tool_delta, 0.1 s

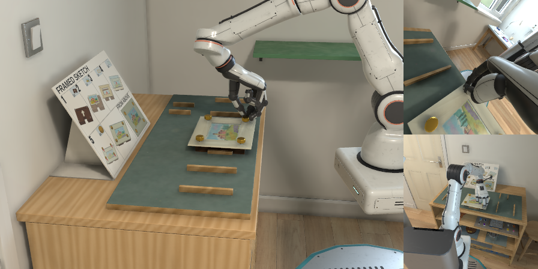R 140 590 1547, 0 100 2, 95 -1 32, 0, tips 36 68 170, 33 81 177, 8 85 177, -14 61 79, -31 59 73. Base. Camera 664, 0 39 92, 100 1 0

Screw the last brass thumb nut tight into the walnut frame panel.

R496498503500498500500t494511496i498487495m500488494r500500500l501500500 B500500500
